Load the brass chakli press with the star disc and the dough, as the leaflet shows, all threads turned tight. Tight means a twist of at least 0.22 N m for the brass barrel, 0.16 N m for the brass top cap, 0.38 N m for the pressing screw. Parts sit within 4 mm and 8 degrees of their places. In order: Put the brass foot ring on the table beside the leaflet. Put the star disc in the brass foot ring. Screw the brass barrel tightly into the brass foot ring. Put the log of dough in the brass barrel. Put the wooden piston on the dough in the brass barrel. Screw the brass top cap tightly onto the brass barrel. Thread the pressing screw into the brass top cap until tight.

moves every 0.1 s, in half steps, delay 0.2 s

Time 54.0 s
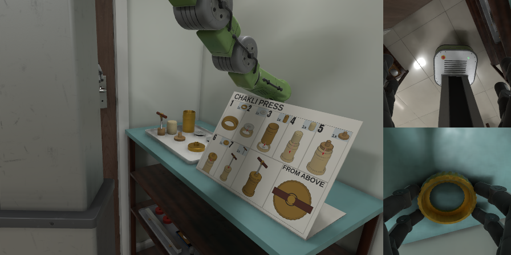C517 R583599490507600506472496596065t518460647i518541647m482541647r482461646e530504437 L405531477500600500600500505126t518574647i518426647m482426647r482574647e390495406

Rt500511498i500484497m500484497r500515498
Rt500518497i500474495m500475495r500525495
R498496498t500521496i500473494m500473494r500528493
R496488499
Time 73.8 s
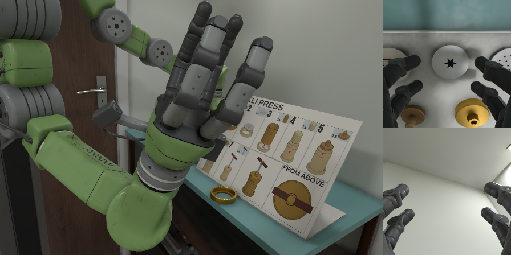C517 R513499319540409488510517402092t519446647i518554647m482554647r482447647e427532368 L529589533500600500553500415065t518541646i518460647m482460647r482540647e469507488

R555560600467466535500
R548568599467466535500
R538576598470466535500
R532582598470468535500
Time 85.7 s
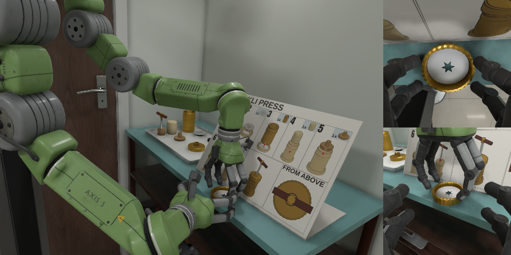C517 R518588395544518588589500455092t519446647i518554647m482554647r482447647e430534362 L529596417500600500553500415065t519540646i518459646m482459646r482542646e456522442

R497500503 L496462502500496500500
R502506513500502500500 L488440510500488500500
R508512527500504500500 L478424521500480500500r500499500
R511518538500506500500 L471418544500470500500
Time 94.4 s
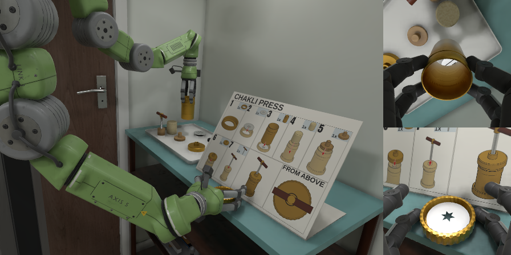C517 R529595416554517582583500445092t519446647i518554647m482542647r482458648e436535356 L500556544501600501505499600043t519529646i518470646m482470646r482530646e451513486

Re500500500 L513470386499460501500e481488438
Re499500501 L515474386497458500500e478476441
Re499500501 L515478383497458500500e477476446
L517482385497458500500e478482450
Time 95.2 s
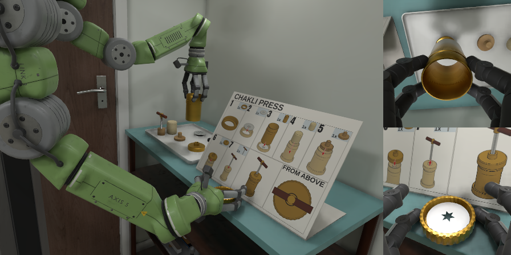C517 R529595416554517582583500445092t519446647i518554647m482542647r482458648e437535356 L507547497500600501447499585043t519529646i518470646m482470646r482530646e441509463

Re503500500 L521498386499460501500e491488475
L521502386499460499500e499498477
L521504386499458499500e503504479
L522506387499458499500e511502480
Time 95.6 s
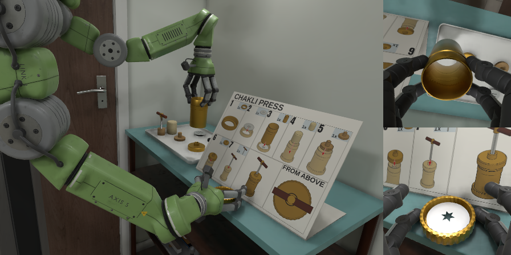C517 R529595416554517582583500445092t519446647i518554647m482542647r482458648e436535356 L511547473500600501425499566043t519529646i518470646m482470646r482530646e439507457

L524510386497458500500e518504481
Re499502499 L525516387497458500500e525514479
Re500500500 L525520390499458499500e533522476
Re504498498 L527524391499460499500e536526473
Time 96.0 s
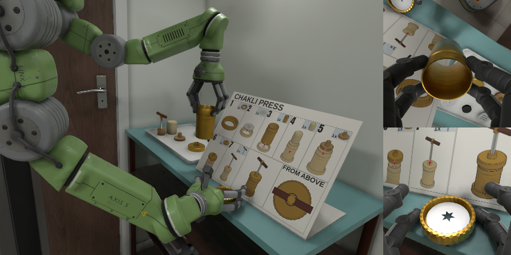C517 R529595416554517582583500445092t519446647i518554647m482542647r482458648e436536356 L516549450499600501408499540043t519529646i518470646m482470646r482530646e443508453

Re503498500 L528530393499460499500e540528469
Re501498501 L530540400499460499500e541530467
Re501498501 L532552410499460499500e540530469
L530558429499464499500
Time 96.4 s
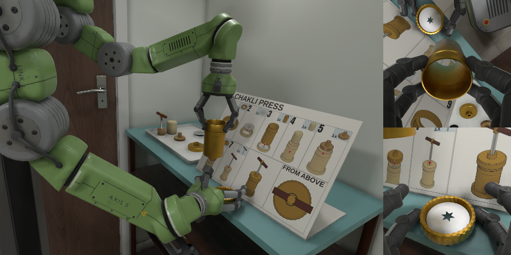C517 R529595416554517582583500445092t519446647i518554647m482542647r482458648e436535356 L523556428499600501401499511043t519529646i518470646m482470646r482530646e451514446

L526560451499470499500
L519552474497480497500
L510540490497490497500
L501524499499496499500
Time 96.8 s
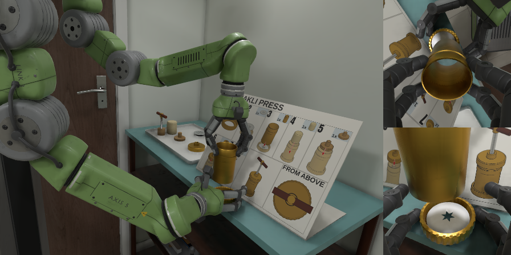C517 R529595416554517582583500445092t519446647i518554647m482542647r482458648e436535356 L529569417499600501401499490043t519529646i518470646m482470646r482530646e457519442

L499510501499498499500
hold
hold
hold
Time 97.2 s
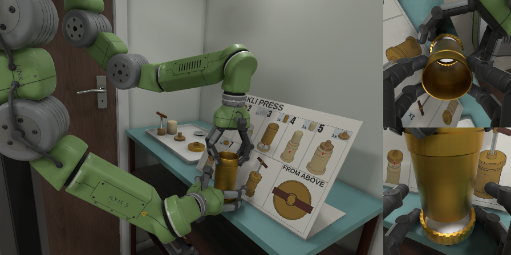C517 R529595416554517582583500445092t519446647i518554647m482542647r482458648e436535356 L529572417500600500401500487043t519529646i518470646m482470646r482530646e457520442

hold
hold
L497498503
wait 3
L497506500
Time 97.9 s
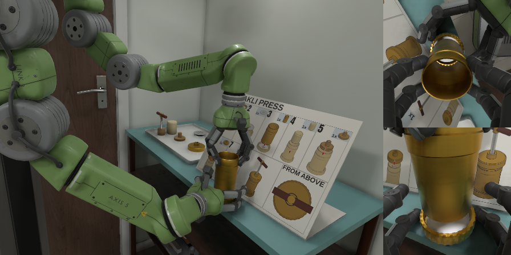C517 R529595416554517582583500445092t519446647i518554647m482542647r482458648e436535356 L529573417500600500401500487043t519529646i518470646m482470646r482530646e457520442

L497514500
L497516500
L499510501
L497508500
L499508501
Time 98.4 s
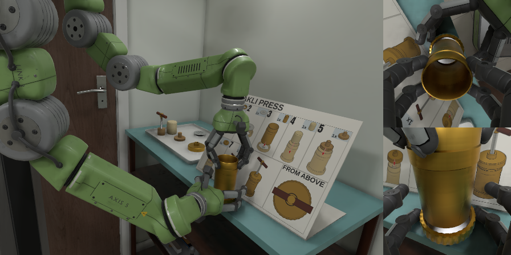C517 R529595416554517582583500445092t519446647i518554647m482542647r482458648e436535356 L529576417500600500401500488043t519529646i518470646m482470646r482530646e457521442

hold
hold
hold
L499500501500548500500
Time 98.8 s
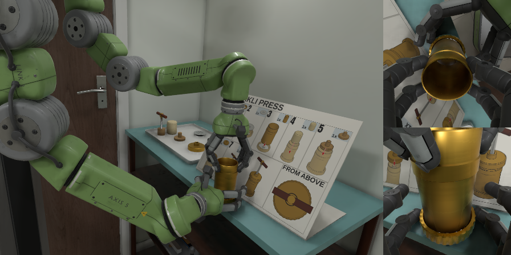C517 R529595416554517582583500445092t519446647i518554647m482542647r482458648e436535356 L529577417500600500401500488043t519529646i518470646m482470646r482530646e457521442

L499500501500596500500
L497500500500616500500
L497500500501618499500
L499498501501618499500
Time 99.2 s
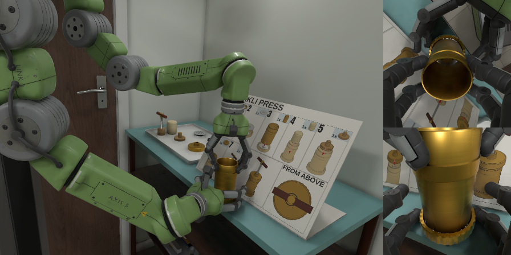C517 R529595416554517582583500445092t519446647i518554647m482542647r482458648e436535356 L529577417500600500405500531043t519529646i518470646m482470646r482530646e457520442

L499498501500618500500
L499498501500616500500
L497498500500618500500
L497498500500618500500
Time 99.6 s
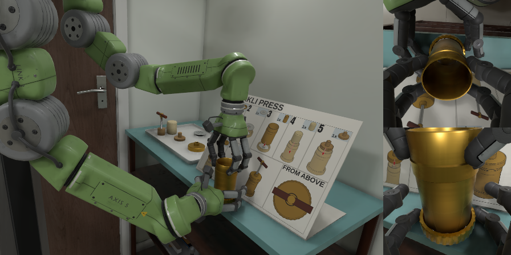C517 R529595416554517582583500445092t519446647i518554647m482542647r482458648e436535356 L529577417500600500461500592043t519529646i518470646m482470646r482530646e456519442

L497498500500618500500
L497498500500618500500
L497498500500618500500
L496498502500616500500
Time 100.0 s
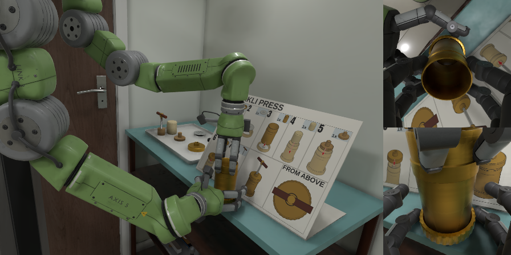C517 R529595416554517582583500445092t519446647i518554647m482542647r482458648e436535356 L529577417500600500544500590043t519529646i518470646m482470646r482530646e456517442

L496498502501618499500
L497498500500618500500
Re503502500 L497498500500618500500e500482500
L497498503499618499500
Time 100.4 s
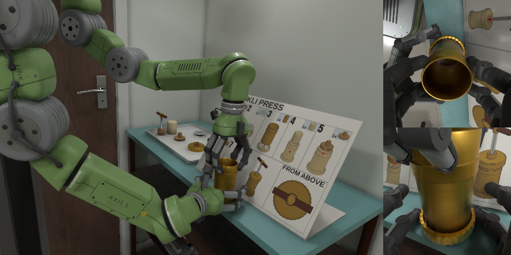C517 R529595416554517582583500445092t519446647i518554647m482542647r482458648e436535356 L529577417500600500597500525043t519529646i518470646m482470646r482530646e456515442

L497498503500618500500
L497498500500618500500
L497498500500616500500
L497498503500618500500
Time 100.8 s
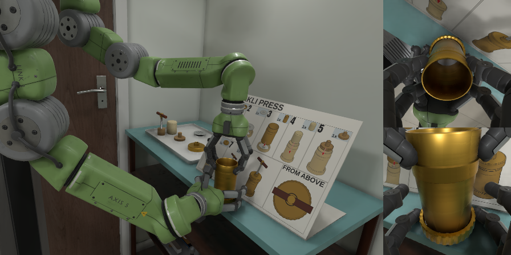C517 R529595416554517582583500445092t519446647i518554647m482542647r482458648e436535356 L529577417500600500582500443043t519529646i518470646m482470646r482530646e456512442

L497498503500618500500
L499498501500618500500
L499498501500610500500
L499498501500570500500
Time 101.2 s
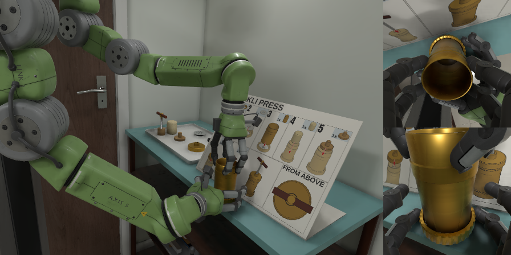C517 R529595416554517582583500445092t519446647i518554647m482542647r482458648e436535356 L529578417500600500511500401043t519529646i518470646m482470646r482530646e457509442

hold
hold
L497498503500500500500
hold
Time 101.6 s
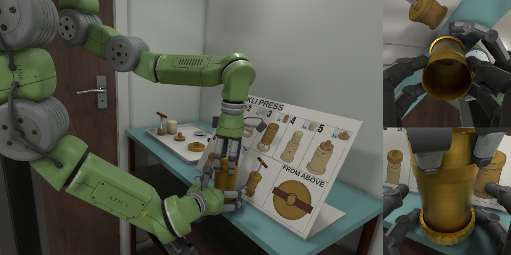C517 R529595416554517582583500445092t519446647i518554647m482542647r482458648e436535356 L529578417500600500470500405043t519529646i518470646m482470646r482530646e457508442

hold
L497500500t500484495i500525492m500525492r500476492
Lt500494499i500509498m500509498r500491498
Lt500501500i500499500m500499500r500501500
Li500499500
Lt500501500i500498500m500498500r500501500
Lt500502500i500498500m500498500r500501500
